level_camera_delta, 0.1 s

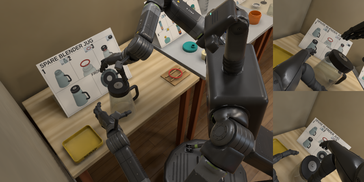R -148 686 697, -16 99 -2, -81 -12 58, 96, tips 15 -17 121, 21 111 121, 4 112 123, -13 112 119, -28 109 99. L -161 816 632, 31 37 87, 94 0 -34, 96, tips 15 27 114, 21 -121 115, 4 -121 116, -13 -122 112, -28 -118 91. Base. Camera 940, -6 75 66, 100 8 0

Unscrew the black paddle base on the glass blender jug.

R506507497501523486500t500501500i500500500m500500500r500500499l500500500 L500500500500500500500t500500500i500500500m500500499r500499500l500499500 B500500500
